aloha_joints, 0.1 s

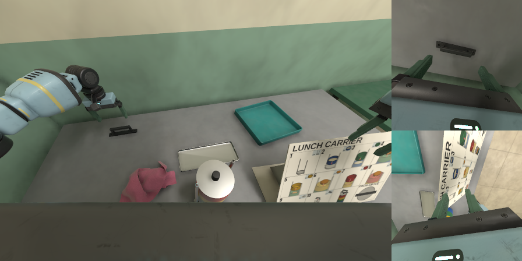R joints 122 86 -77 128 107 -109 -79, 319 -400 319, 0 0 -100, -83 -55 0, 40. L joints 98 46 -82 64 83 -85 30, 594 402 119, 1 0 -100, -20 98 0, 110. Torso joints 462. Base. Head 0 52. Camera 153 0 573, 62 0 -78, 0 -100 0
[1.706, 0.797, -1.438, 1.120, 1.447, -1.491, 0.521, 1.00, 2.121, 1.497, -1.345, 2.226, 1.862, -1.906, -1.376, 0.36, 0.462, 0.000, 0.000, 0.000, 0.000, 0.901]

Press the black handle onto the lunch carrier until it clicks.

[1.699, 0.797, -1.438, 1.121, 1.445, -1.485, 0.522, 1.00, 2.121, 1.496, -1.345, 2.226, 1.862, -1.906, -1.375, 0.36, 0.462, 0.000, 0.000, 0.000, -0.002, 0.901]
